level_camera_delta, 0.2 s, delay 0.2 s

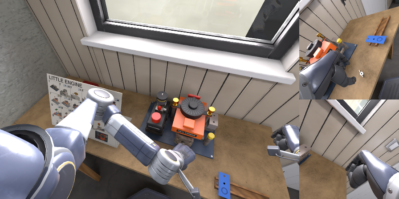R 489 501 232, 19 91 37, 39 -41 83, 0, tips 21 44 80, 17 48 125, 6 44 74, -10 40 66, -22 38 60. L 136 605 160, 0 100 0, -79 0 -61, 30, tips 15 -16 125, 15 -78 126, 6 -43 74, -9 -40 66, -21 -39 59. Base. Camera 689, 0 76 65, 100 0 0

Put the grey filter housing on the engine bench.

R500500500t500500500i499501500m500500501r500500500l500500500 L486425560500508500501t500500500i500499500m500500500r500500500l500500500 B500500500
